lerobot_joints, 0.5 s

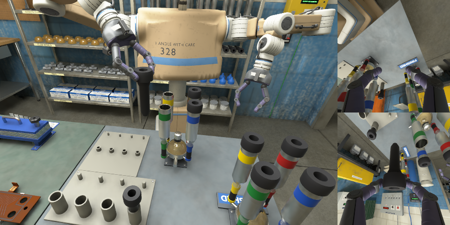R joints 121 46 -93 108 -57 12 24, 481 -149 1185, 46 54 -71, -76 64 -1, 43, tips 0 -29 145, 0 31 146. L joints 110 57 -98 138 -72 -1 42, 343 249 1001, 27 -22 -94, 65 76 0, 54, tips 0 36 146, 0 -35 147. Torso joints 523. Base. Camera 950 -104 1357, -84 5 -54, 4 100 3
{"right_j1.pos": 121.0, "right_j2.pos": 45.8, "right_j3.pos": -92.9, "right_j4.pos": 107.8, "right_j5.pos": -56.8, "right_j6.pos": 11.6, "right_j7.pos": 23.8, "right_grip.pos": 34, "right_thumb_x.pos": 0.0, "right_thumb_y.pos": -28.9, "right_thumb_z.pos": 145.2, "right_index_x.pos": 0.0, "right_index_y.pos": 30.7, "right_index_z.pos": 146.2, "left_j1.pos": 109.8, "left_j2.pos": 56.6, "left_j3.pos": -98.2, "left_j4.pos": 138.2, "left_j5.pos": -72.3, "left_j6.pos": -1.3, "left_j7.pos": 42.4, "left_grip.pos": 43, "left_thumb_x.pos": 0.0, "left_thumb_y.pos": 35.6, "left_thumb_z.pos": 145.6, "left_index_x.pos": 0.0, "left_index_y.pos": -35.2, "left_index_z.pos": 146.5, "t1.pos": 522.6, "forward.pos": 0.0, "left.pos": 0.0, "turn_left.pos": 0.0}

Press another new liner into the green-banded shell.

{"right_j1.pos": 124.7, "right_j2.pos": 40.3, "right_j3.pos": -86.5, "right_j4.pos": 122.7, "right_j5.pos": -60.3, "right_j6.pos": 6.6, "right_j7.pos": 44.8, "right_grip.pos": 23, "right_thumb_x.pos": 0.0, "right_thumb_y.pos": 12.4, "right_thumb_z.pos": 124.5, "right_index_x.pos": 0.0, "right_index_y.pos": -26.4, "right_index_z.pos": 111.2, "left_j1.pos": 109.8, "left_j2.pos": 56.6, "left_j3.pos": -98.2, "left_j4.pos": 138.1, "left_j5.pos": -72.2, "left_j6.pos": -1.4, "left_j7.pos": 42.3, "left_grip.pos": 43, "left_thumb_x.pos": 0.0, "left_thumb_y.pos": 36.3, "left_thumb_z.pos": 145.4, "left_index_x.pos": 0.0, "left_index_y.pos": -35.5, "left_index_z.pos": 146.6, "t1.pos": 522.7, "forward.pos": 0.2, "left.pos": -0.1, "turn_left.pos": 0.0}
